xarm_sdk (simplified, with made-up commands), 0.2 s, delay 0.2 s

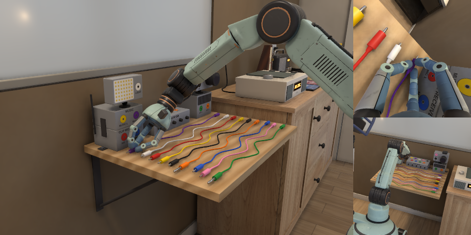R 615 184 15, 20 67 -71, 93 9 35, 11, tips 0 -8 145, 14 8 147, -12 12 146. Base. Camera 17 776 348, 58 -77 -28, -80 -60 0
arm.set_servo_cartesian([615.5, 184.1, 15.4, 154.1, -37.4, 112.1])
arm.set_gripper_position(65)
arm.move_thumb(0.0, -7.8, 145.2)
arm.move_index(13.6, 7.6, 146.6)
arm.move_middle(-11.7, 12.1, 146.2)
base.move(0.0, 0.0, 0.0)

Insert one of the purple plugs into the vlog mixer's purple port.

arm.set_servo_cartesian([615.9, 182.4, 26.5, 154.2, -37.3, 111.9])
arm.set_gripper_position(0)
arm.move_thumb(0.0, -2.6, 142.9)
arm.move_index(14.1, 8.0, 146.6)
arm.move_middle(-2.3, -1.6, 139.7)
